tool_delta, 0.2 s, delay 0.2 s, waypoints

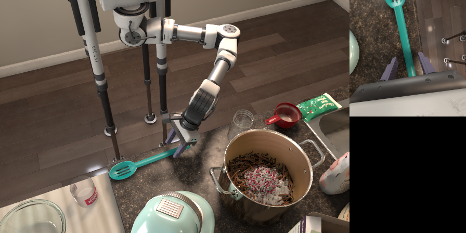R 13 906 563, -39 90 -19, -43 1 90, 54. Camera 941, 2 79 61, 100 -2 0

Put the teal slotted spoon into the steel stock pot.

R498501517501500499491
